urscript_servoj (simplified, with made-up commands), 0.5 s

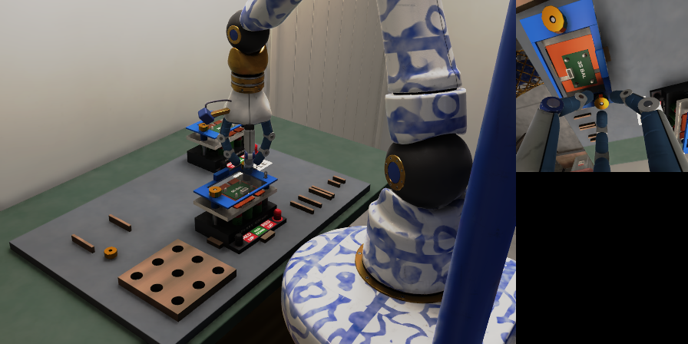R joints 32 19 22 119 -10 44 43, 436 -84 124, 0 0 -100, 69 -72 0, 30, tips 0 -23 147, 19 11 147, -20 12 147. Torso joints 516. Base. Camera -161 666 630, 53 -70 -48, -79 -61 2
servoj([0.5512, 0.3280, 0.3802, 2.0780, -0.1716, 0.7655, 0.7453])
rq_move(201)
set_thumb([0.000, -0.023, 0.147])
set_index([0.019, 0.011, 0.147])
set_middle([-0.020, 0.012, 0.147])
set_torso([0.516])
set_base([0.000, 0.000, 0.0000])

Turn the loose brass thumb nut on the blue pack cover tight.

servoj([0.7562, 0.3667, 0.6231, 2.0763, -0.3013, 0.7865, -0.2306])
set_thumb([0.000, -0.022, 0.147])
set_index([0.020, 0.011, 0.147])
set_middle([-0.021, 0.012, 0.147])
